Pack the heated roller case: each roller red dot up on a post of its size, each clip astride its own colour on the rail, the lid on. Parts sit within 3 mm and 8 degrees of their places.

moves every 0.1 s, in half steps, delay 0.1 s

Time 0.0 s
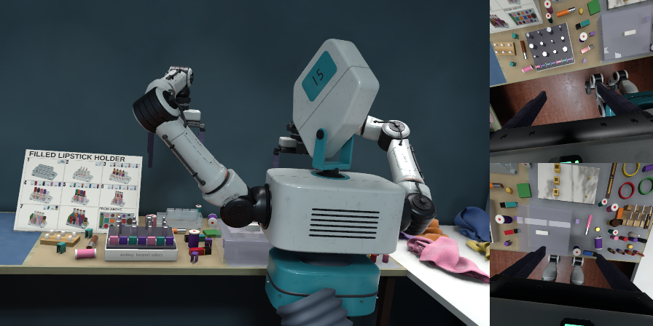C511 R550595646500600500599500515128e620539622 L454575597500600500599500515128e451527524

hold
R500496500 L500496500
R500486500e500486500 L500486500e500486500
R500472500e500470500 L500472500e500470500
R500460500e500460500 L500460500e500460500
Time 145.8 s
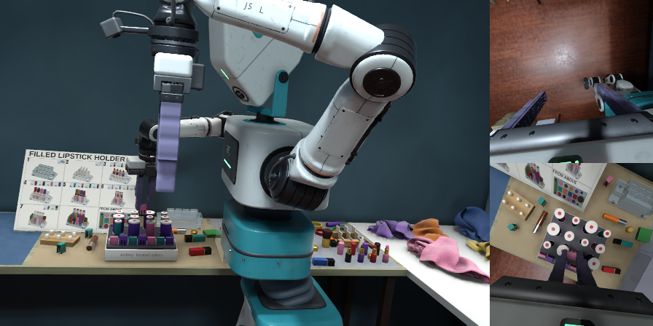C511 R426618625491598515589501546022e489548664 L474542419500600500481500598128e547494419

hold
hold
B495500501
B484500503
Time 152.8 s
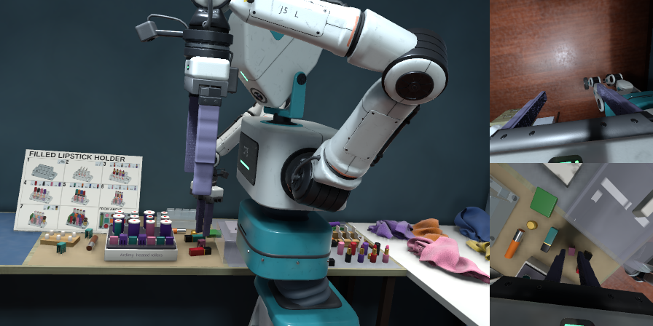C511 R475642647499600499566500425030e527521661 L486542420500600500480500598128e559494421

R500532498502498498500
R500526500500498500470
R500516500
R500508500
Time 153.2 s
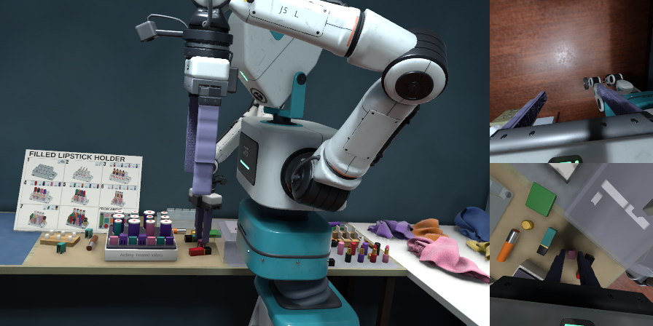C511 R475649646500600500567500426030e522525663 L486542421500600500480500598128e559494421

R500504500
hold
hold
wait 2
R500476500e520492495
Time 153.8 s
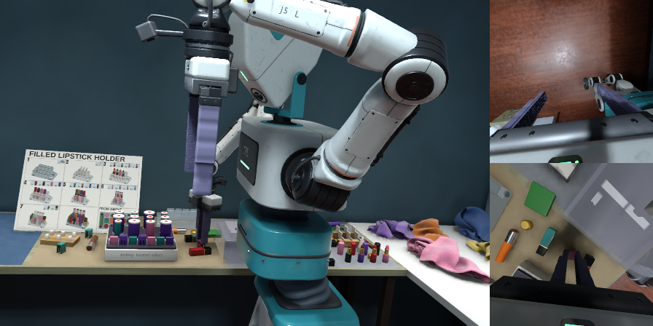C511 R475649646500600500567500426017e522525663 L486543420500600500480500598128e559494421

R496448498500496500500
R482426489500478500500
R465418481500460500500
R453428475500448500500
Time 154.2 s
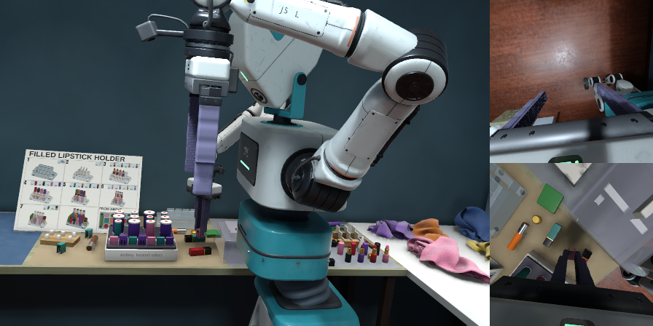C511 R472636645500600501575501434017e527521661 L486542420500600500480500598128e558494421

R445442470500440500500
R443446466500436500500
R443446468500436500500e472532515
R443450468498436500500
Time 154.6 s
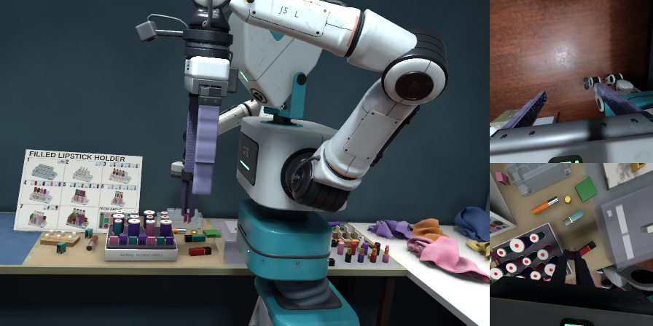C511 R460623638499600501597501475017e525523662 L486542421500600500480500598128e558494421

R443458468498436500500
R443474468500436500500
R443486468502436500500
R443492468500438502500
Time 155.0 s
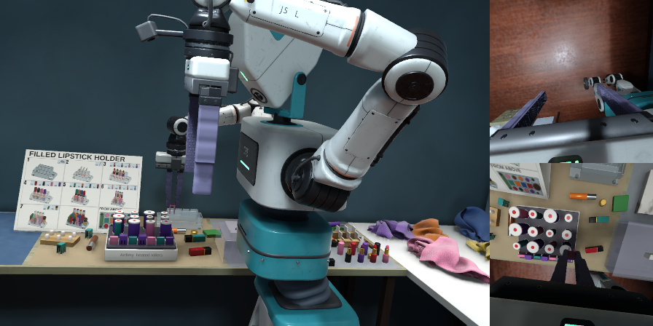C511 R448615631499600500597501524017e515532665 L486542420500600500480500598128e558494421

R443494468500438502500
R443496468500436502500
R443500468500436500500
R443502468502438500500
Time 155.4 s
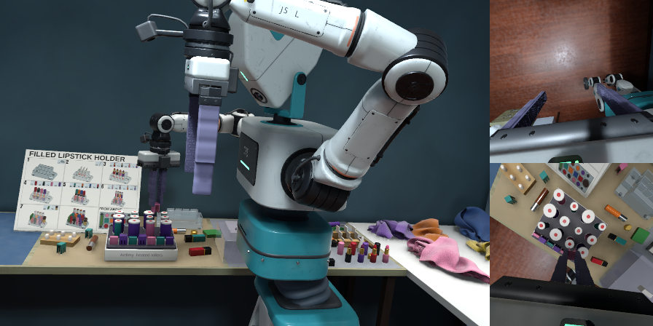C511 R435613624499600499574501567017e501545666 L486542421500600500480500598128e559494421

R443502468502438502500
R443506468500436502500
R443512468500436502500e441544468
R443520468502436502500e445536466
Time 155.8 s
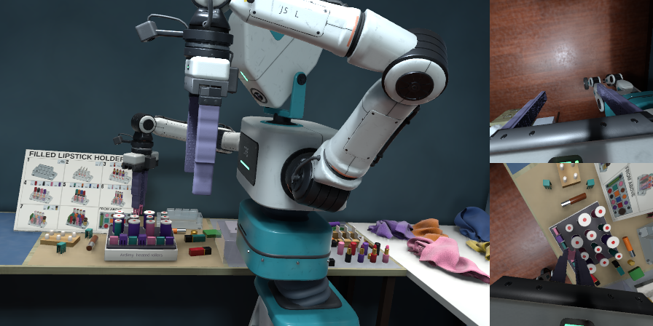C511 R422614617499600498534502594017e485560660 L486542420500600500480500598128e559494421

R445528468502438502500
R451530473502446500500
R459524479502456502500
R472516485500468502500
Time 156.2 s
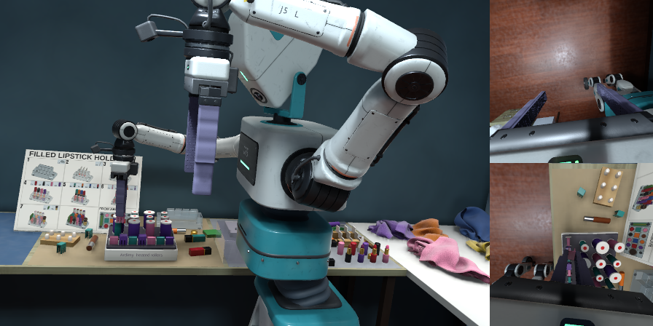C511 R411620610500600499490501599017e473568652 L486543420500600500480500598128e559494421

R486510492500482502500
R492504498500492502500
hold
R500500498
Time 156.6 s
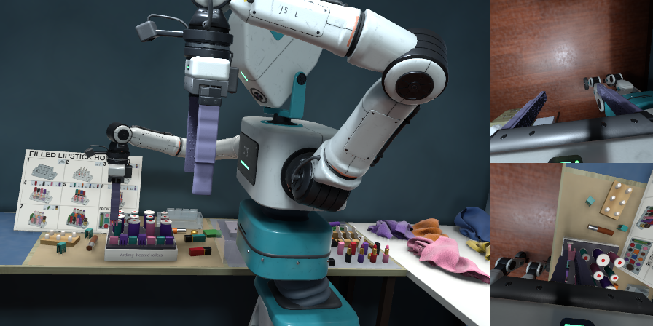C511 R408622609499600499477500597017e470570649 L486542421500600500480500598128e559494421

hold
hold
hold
B496500500
B484500500
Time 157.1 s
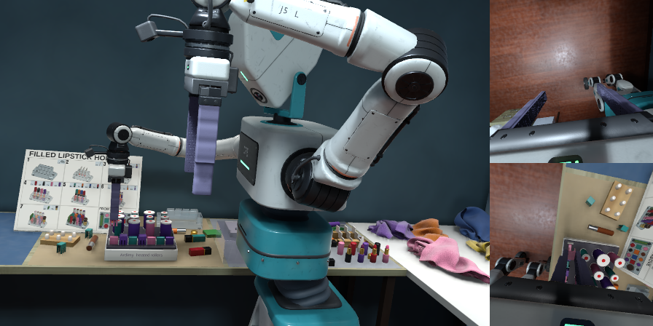C511 R408622608499600499477500597017e470570649 L486542420500600500480500598128e559494421

B469500500
B456500499
B450500499
B451500499
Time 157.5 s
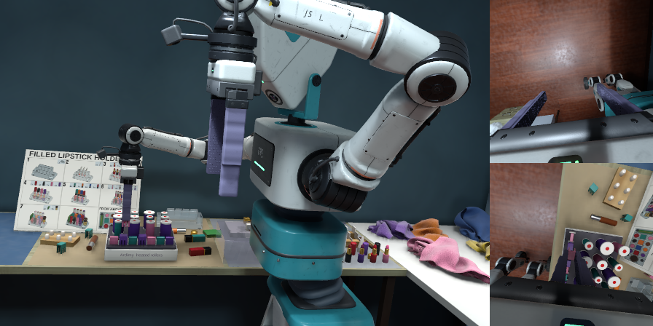C511 R420622611499600499478501597017e482570651 L497543423500600500480500598128e570494423

B460500500
B473500500
hold
hold
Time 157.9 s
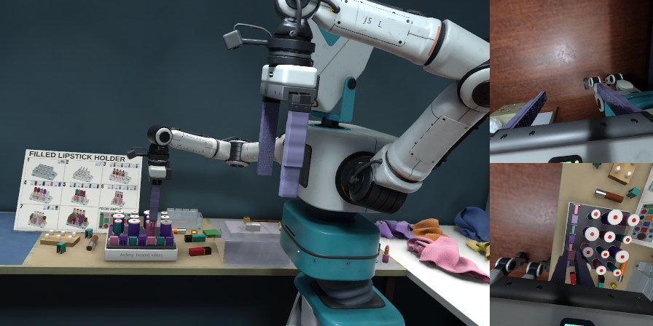C511 R438622615498600499478500597017e500570655 L516542427499600500480500598128e588494427

hold
hold
hold
hold
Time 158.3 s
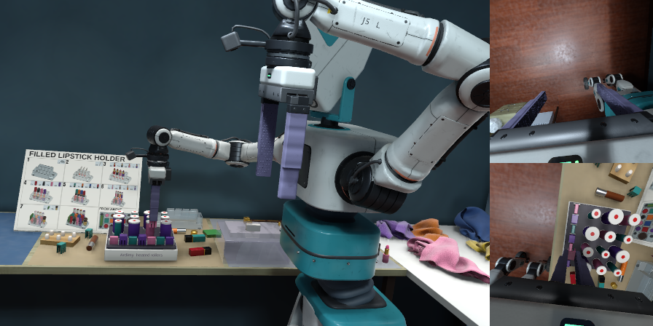C511 R437622615499600499478501597017e500570655 L515543427500600500480500598128e588494427

hold
R498510498
R496520496
R496522496
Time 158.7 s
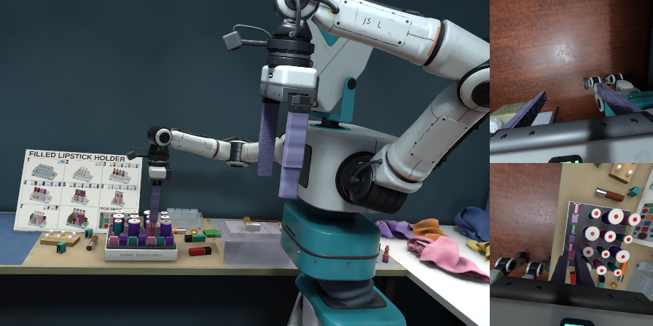C511 R437623614499600499478501597017e500570655 L515542427500600500480500598128e588494427

R496518498
R498518500
R500518500
R500512500
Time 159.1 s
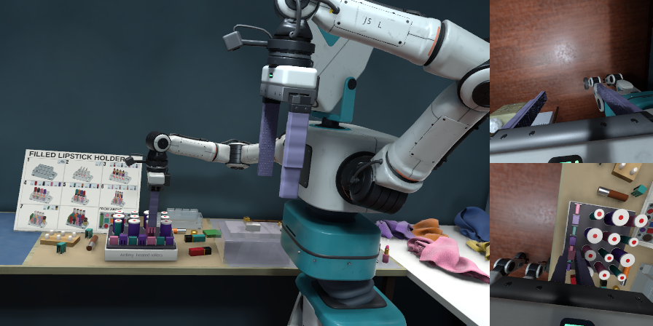C511 R437627614499600499478500597017e500572654 L515542427500600500480500598128e588494427

hold
hold
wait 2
R502504500
R502510500502500498500
